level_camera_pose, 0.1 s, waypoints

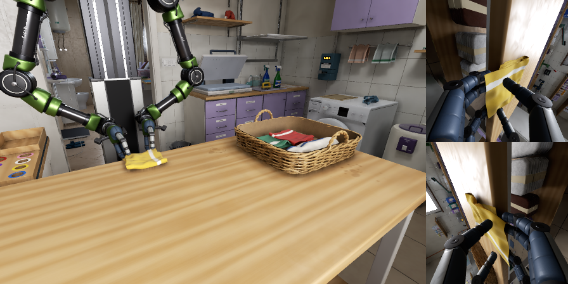R -348 373 818, 59 55 -59, -29 83 47, 16, tips 0 -16 146, 12 17 147, -12 17 147. L -263 371 875, 28 59 -76, 32 -80 -51, 19, tips 0 18 145, 12 -17 146, -12 -18 146. Base. Camera 1263, 0 36 93, 100 0 0
R413593454559555441471583547016t500500500i500500500m500500500 L434593469528559424532420449019t500500500i500500500m500500500 B500500500

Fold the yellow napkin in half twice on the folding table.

R413593455559555441471583547006t500506500i500495500m500495500 L434592469528559424532420449011t500496500i500505500m500504500 B501500500
